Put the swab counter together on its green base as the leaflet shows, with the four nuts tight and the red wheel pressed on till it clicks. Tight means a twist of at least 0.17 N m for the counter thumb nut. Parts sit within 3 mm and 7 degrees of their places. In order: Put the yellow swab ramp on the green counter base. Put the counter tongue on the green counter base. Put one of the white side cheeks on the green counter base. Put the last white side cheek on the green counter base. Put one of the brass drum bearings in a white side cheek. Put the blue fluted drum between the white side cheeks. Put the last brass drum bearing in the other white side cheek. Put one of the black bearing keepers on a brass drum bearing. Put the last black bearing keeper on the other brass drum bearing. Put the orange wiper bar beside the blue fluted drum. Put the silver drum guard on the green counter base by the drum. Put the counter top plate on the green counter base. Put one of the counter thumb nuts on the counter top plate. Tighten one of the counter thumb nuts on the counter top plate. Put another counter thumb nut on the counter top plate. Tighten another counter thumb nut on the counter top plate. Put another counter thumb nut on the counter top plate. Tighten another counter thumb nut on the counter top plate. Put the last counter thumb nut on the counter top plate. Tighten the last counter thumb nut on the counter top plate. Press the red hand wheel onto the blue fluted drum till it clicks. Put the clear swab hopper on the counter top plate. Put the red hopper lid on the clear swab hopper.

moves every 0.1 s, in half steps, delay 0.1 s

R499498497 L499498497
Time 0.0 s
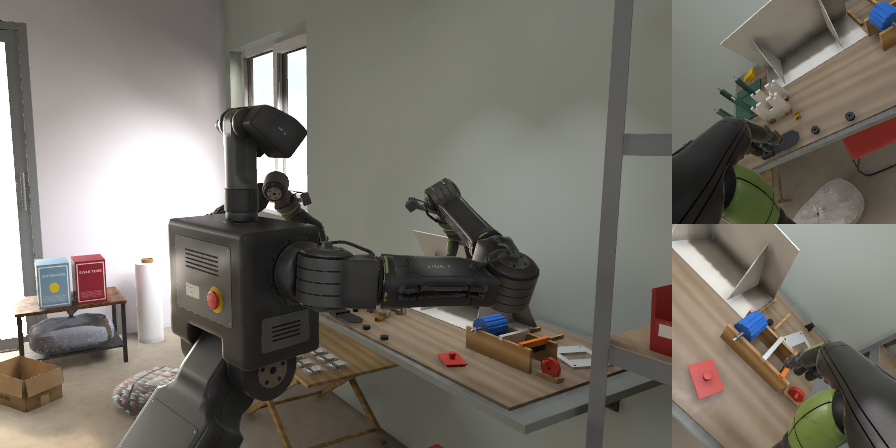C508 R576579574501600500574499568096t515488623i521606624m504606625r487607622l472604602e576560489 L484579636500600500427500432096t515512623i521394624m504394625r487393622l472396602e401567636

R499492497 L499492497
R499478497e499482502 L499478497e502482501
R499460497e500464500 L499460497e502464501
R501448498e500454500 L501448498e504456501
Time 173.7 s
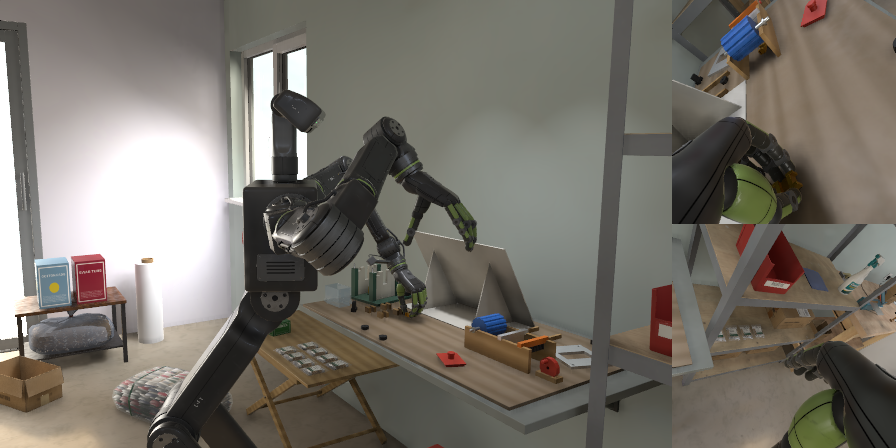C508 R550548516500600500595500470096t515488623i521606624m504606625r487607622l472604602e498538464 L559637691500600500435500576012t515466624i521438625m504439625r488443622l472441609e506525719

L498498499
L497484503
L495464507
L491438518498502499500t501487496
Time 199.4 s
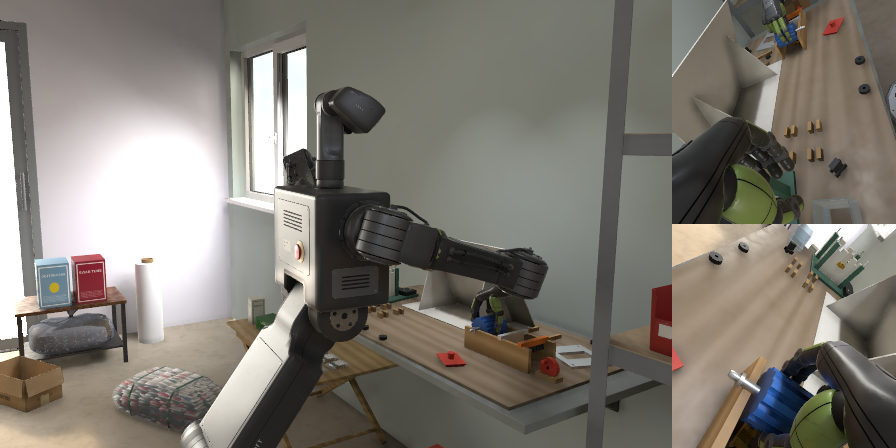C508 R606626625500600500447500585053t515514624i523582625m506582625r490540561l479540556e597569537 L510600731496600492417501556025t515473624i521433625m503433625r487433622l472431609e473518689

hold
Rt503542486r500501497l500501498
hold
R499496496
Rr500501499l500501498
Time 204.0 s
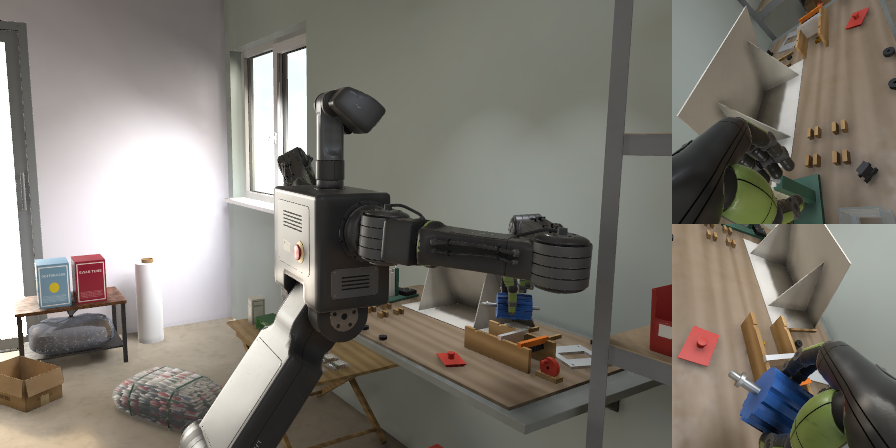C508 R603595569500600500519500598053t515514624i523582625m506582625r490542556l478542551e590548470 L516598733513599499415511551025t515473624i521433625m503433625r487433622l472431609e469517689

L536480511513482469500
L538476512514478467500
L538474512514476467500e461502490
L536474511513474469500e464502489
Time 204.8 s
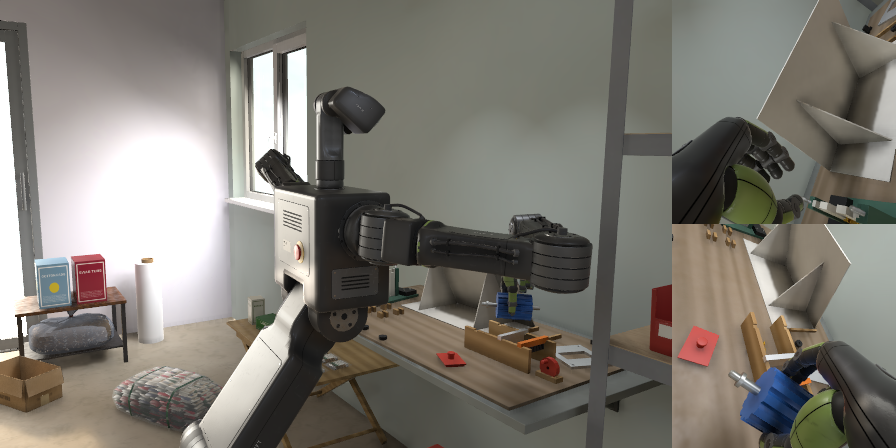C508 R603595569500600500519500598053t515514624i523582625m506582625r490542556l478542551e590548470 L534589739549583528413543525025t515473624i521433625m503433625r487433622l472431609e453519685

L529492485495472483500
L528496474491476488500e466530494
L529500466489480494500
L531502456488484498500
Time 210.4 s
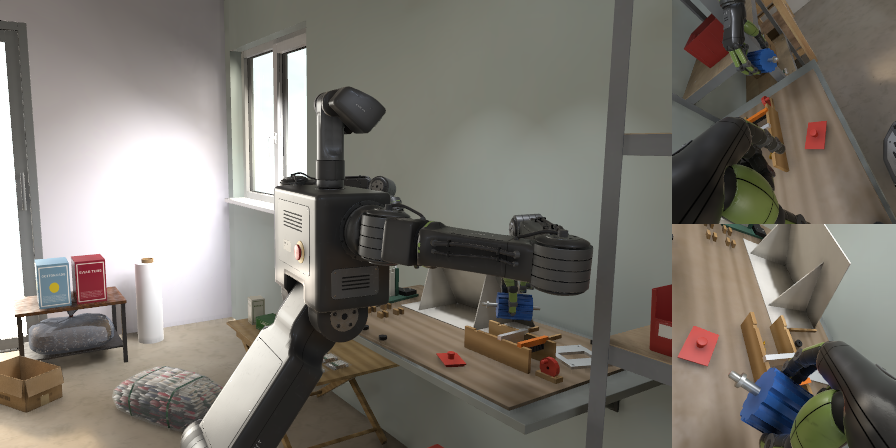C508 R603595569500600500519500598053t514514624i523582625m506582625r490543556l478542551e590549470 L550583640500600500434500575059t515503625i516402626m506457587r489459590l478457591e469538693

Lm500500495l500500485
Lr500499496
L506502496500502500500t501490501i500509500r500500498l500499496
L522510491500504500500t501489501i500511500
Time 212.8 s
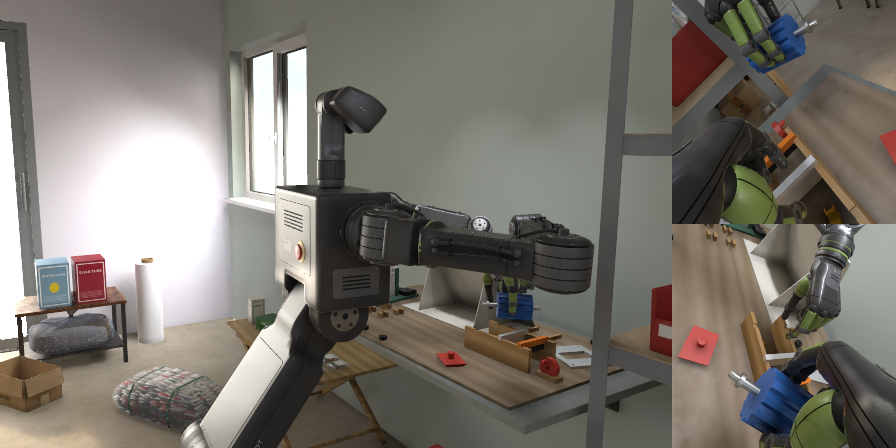C508 R603595568500600500519500598053t514514624i523582625m506582625r490543556l478542551e590548470 L609611618501600493467507594023t515480625i515427625m506456574r490460566l479461560e535550672

L497496503
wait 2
L497498501
hold
L497500501
L496518505
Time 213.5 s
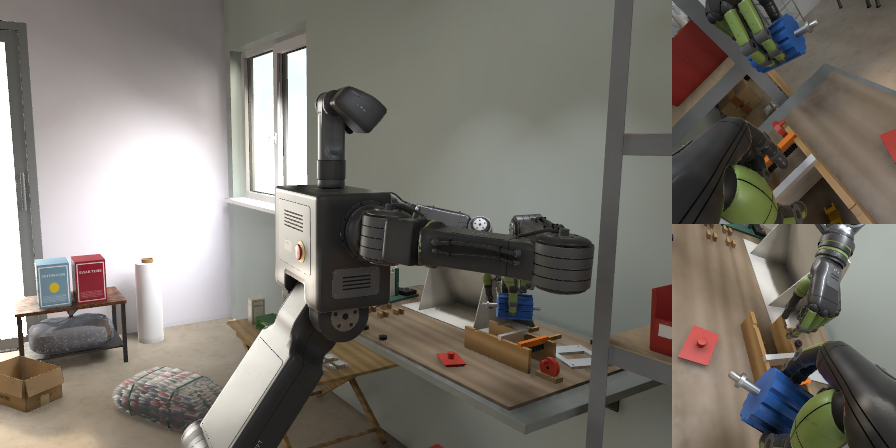C508 R603595568500600500519500598053t514514624i523582625m506582625r490543556l478542551e590548470 L609610618501600493467507594023t515480625i515427625m506456574r490460566l479461560e535550672

L497538509501500498500
L497556514
L498566516
L499570515501498498500
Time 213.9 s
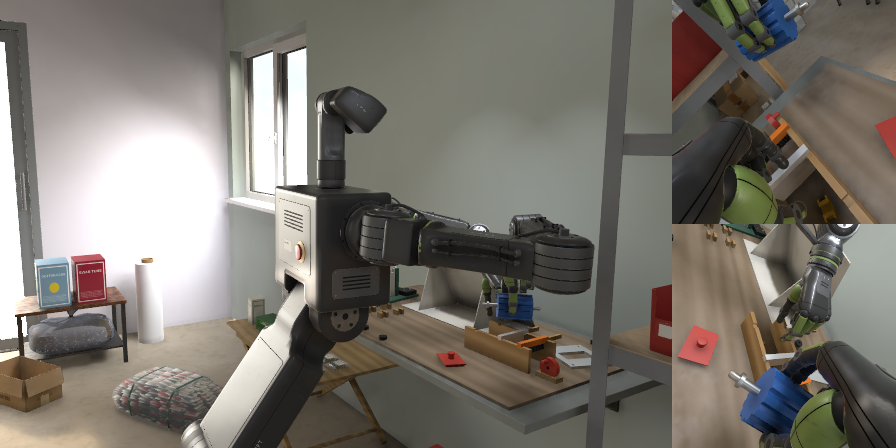C508 R603595568500600500519500598053t514514624i523582625m506582625r490543556l478542551e590548470 L609618620502600493468507594023t515480625i515427625m506456574r490460566l479461560e534555672

L498568510
L498560506
L497552503e507526486
L497538501
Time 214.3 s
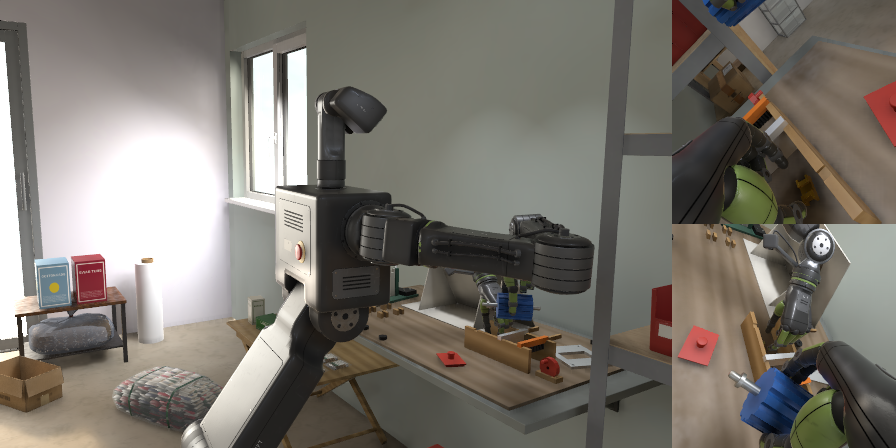C508 R603595568500600500519500598053t514514624i523582625m506582625r490543556l478542551e590548470 L609633623502600494467507594023t515480625i515427625m506456574r490460566l479461560e534564670

L497526501
L497512501
hold
hold
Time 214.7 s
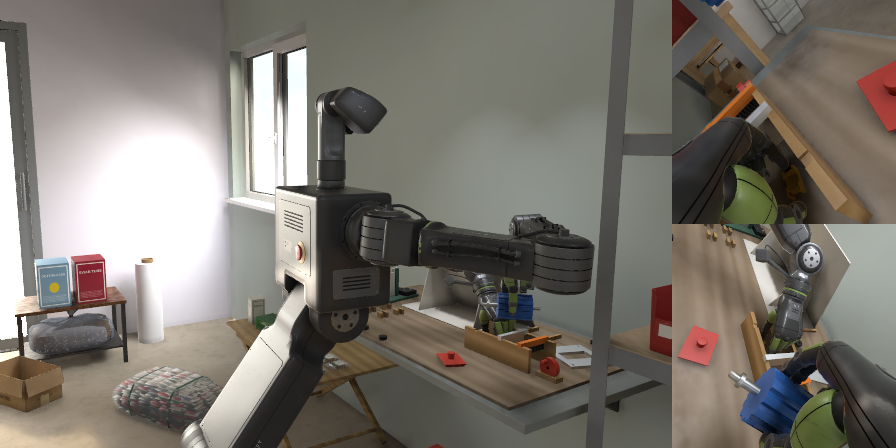C508 R603595568500600500519500598053t514514624i523582625m506582625r490543556l478542551e590548470 L609640623502600494467507594023t515480625i515427625m506456574r490460566l479461560e535567668

Lt500494500i500505500
hold
Lt500494500i500505500
Lt500495500i500505500
Lt500495500i500505500
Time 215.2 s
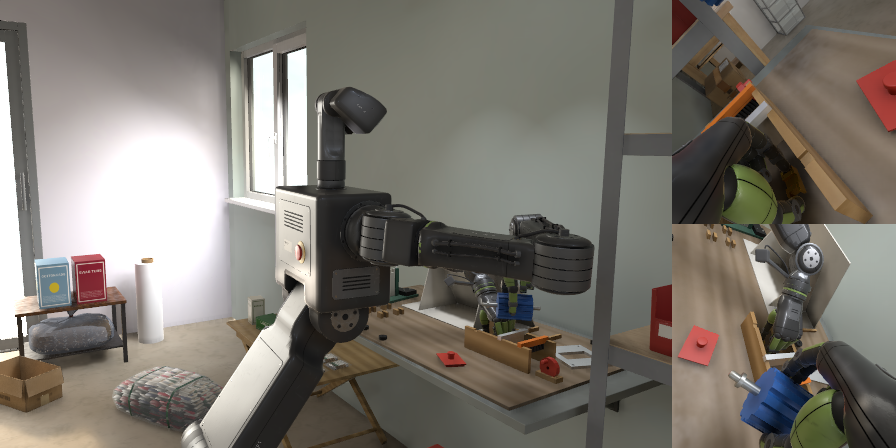C508 R603595568500600500519500598053t514514624i523582625m506582625r490543556l478542551e590548470 L609639623502600494467507594015t515474625i515431626m506456574r490460566l479461560e535567668

Lt500498500i500501500
Lt500496499i500504499l500500499
L498498499t500495498i500505498m500500497r500500497l500500497
Lt500493498i500507498
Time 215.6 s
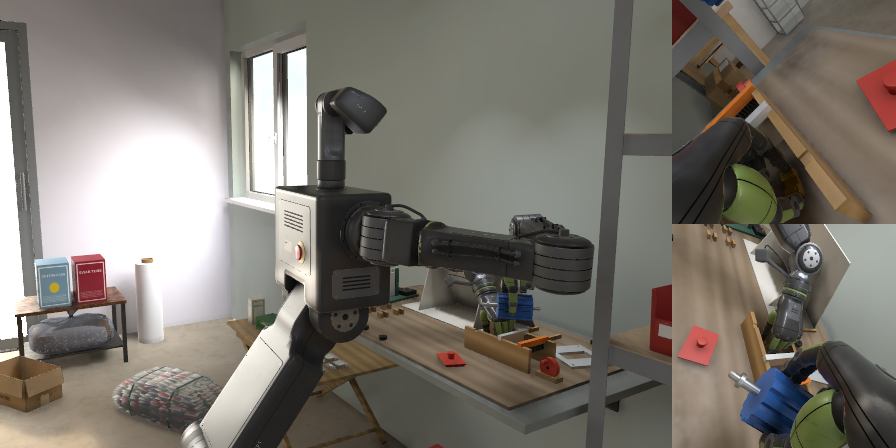C508 R603595568500600500519500598053t514514624i523582625m506582625r490543556l478542551e590548470 L609639623503600494467507594011t515471625i515434626m506456574r490460566l479461559e535567668

Li501507499m500500497
Li501506499m500500497r500500497l501499498
Lt501494499m500500497l501499498
Lm500500497r499500497l501499498
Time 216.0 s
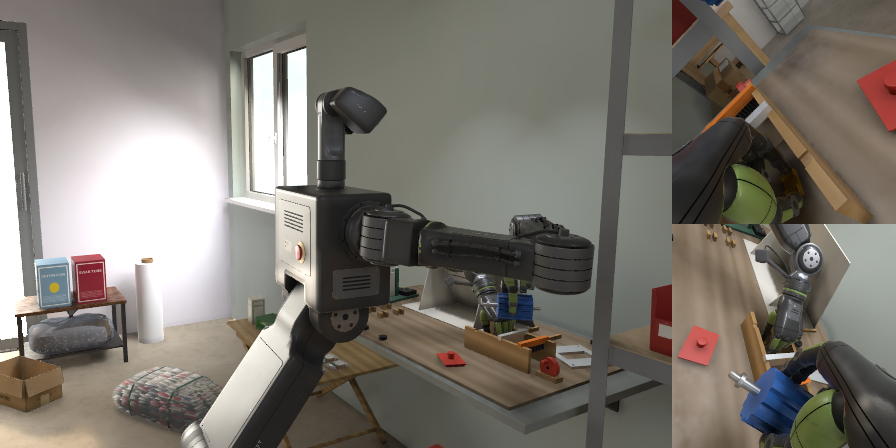C508 R603595568500600500519500598053t514514624i523582625m506582625r490543556l478542551e590548470 L609640623503600494467507594009t515470624i515436625m506456570r491460562l479460556e535567668

Lt501493498m500500497r499499498l500500498
Li501506498m500500497r500499498l500500498
Rt505542486e501490503 L497496501r500499498l500499498
L497480501i501507498m500499498r500499498
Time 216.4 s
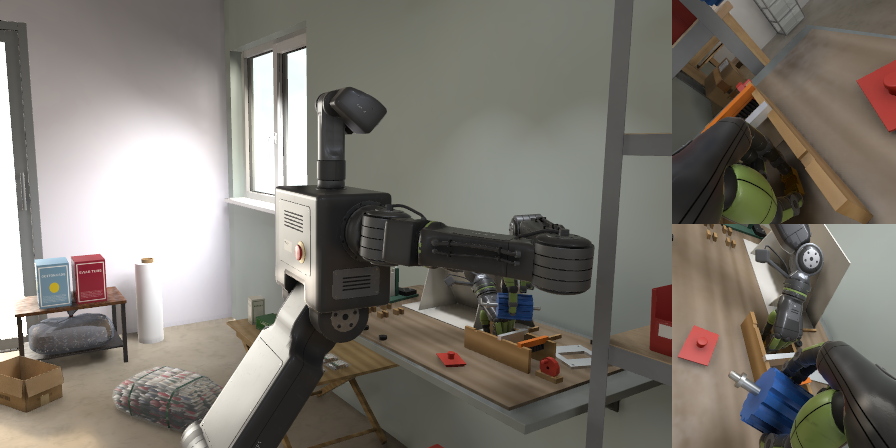C508 R603595568500600500519500598053t514514624i523582625m506582625r490543556l478542551e590548470 L609640623502600494467507594009t515470624i516436625m507456566r490459559l479460554e535567668

L497460501
L493448502t501493498
L490436505500498500500m500500499r500499499l500500499
L478428513500496500500t501492498i501508498e480454531
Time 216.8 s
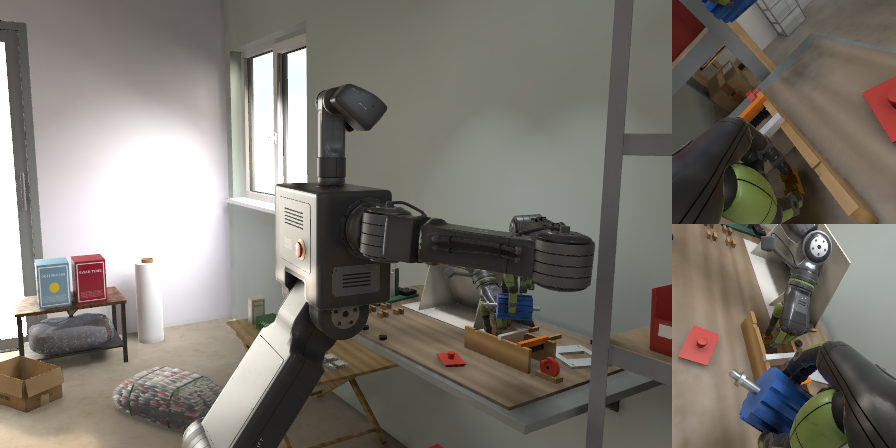C508 R603595568500600500519500598053t516514624i523582625m506582625r490543556l478542551e590547470 L608631623503600494467507594009t515470624i516436625m507455565r490458558l479459552e534563670

L467426522500492500500m500500499
L456426527500490500500m500500499
L451430531499488502500t500491498i501509498r500500499
L444438537499488502500i501510498
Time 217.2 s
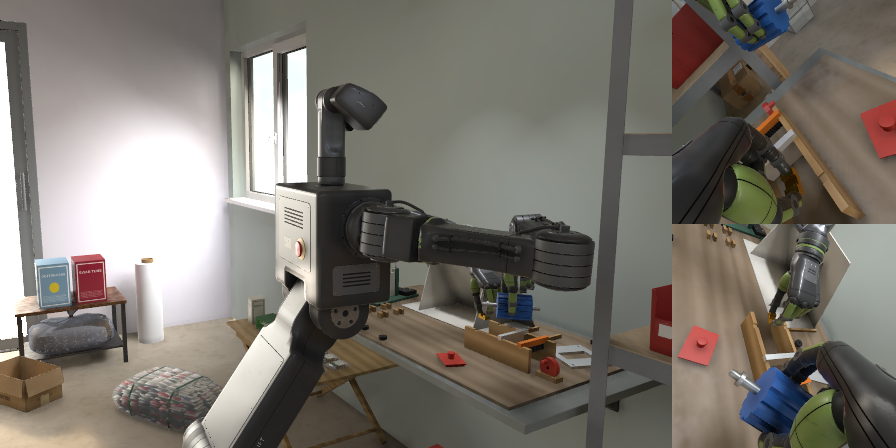C508 R603595568500600500519500598053t516514624i523582625m506582625r490543556l478542551e590547470 L602616628504600494461507592009t515470624i516436625m507455564r490457557l478459552e527553678

L438450543499488502500e429464543
L430468547500488500500t501490498l500499499
L427484548500490500500
L427506548501490503500
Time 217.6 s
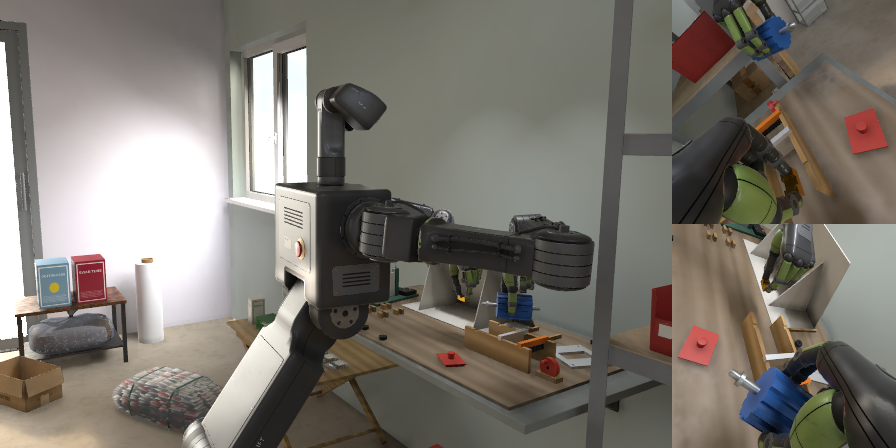C508 R603595568500600500519500598053t516514624i523582625m506582625r490543556l478542551e590547470 L588607637504600494453507588009t515470624i515436625m507455563r490457556l478458551e512546688

Rt502542486 L429520549499488502500
L436540543499488502500
L444554537500488500500e441510511
L453566530500488500500
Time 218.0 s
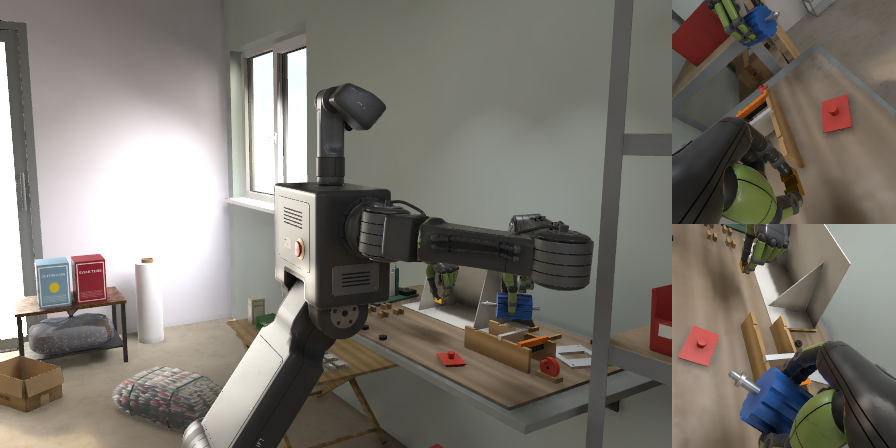C508 R603595569500600500519500598053t515514624i523582625m506582625r490543556l478542551e590547470 L574613647504600495445507583008t515469624i515436626m507455563r490457556l478458551e494547693

L461570524500488500500
L467572520500490500500
L472570520500492500500
L480554514500494500500
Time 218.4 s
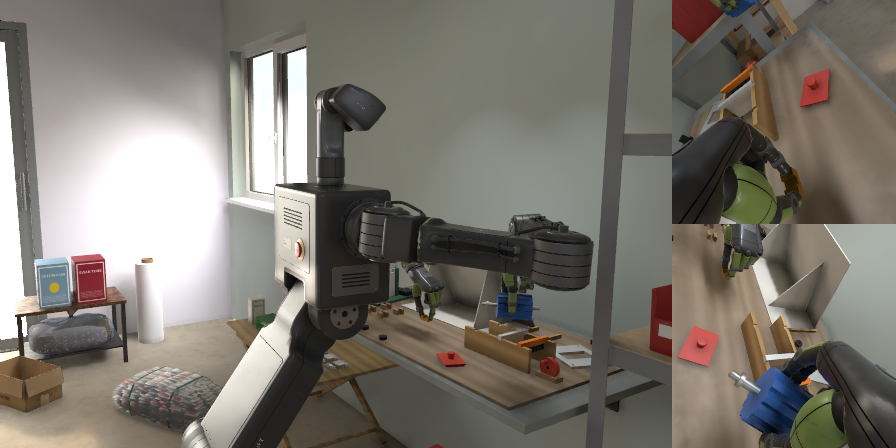C508 R603595569500600500519500598053t515514624i523582625m506582625r490543556l478542551e590547470 L566628652504600495439507579008t515469624i515436626m507455563r490457556l478458551e486551694

L489536507
L496516501
hold
hold
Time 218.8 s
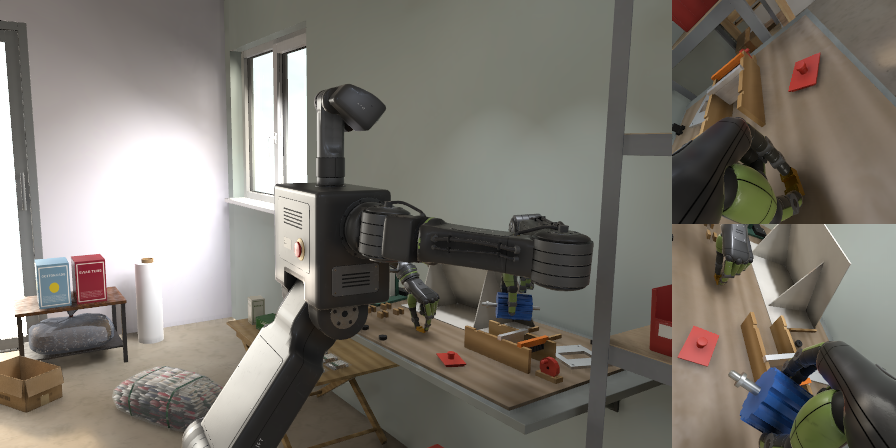C508 R603595569500600500519500598053t515514624i523582625m506582625r490543556l478542551e590547470 L564636654504600495437507578008t515469624i515436626m507455563r490457556l478458551e485555693

hold
L498498499
L498500499
L499504497500498500500
L499508497
L499510497
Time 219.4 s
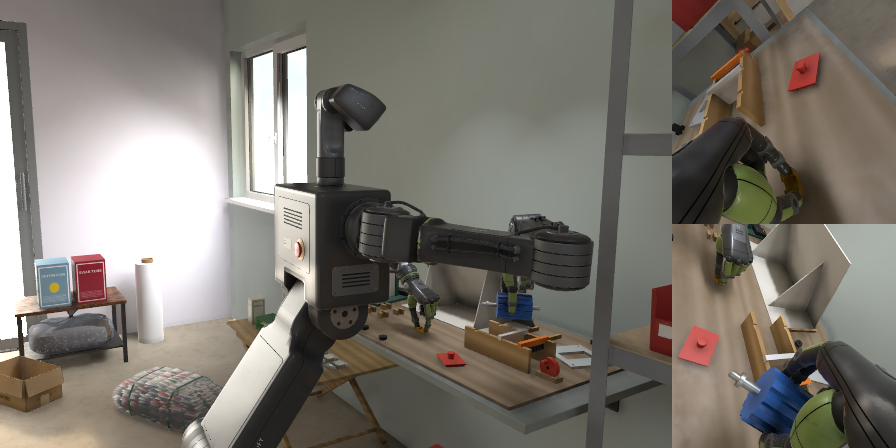C508 R603595569500600500519500598053t515514624i523582625m506582625r490543556l478542551e590547470 L564636654504600495437507577008t515469624i515436626m507455563r490457556l478458551e485555693

L499508497
L498508499
L498508499
L499508497500498500500
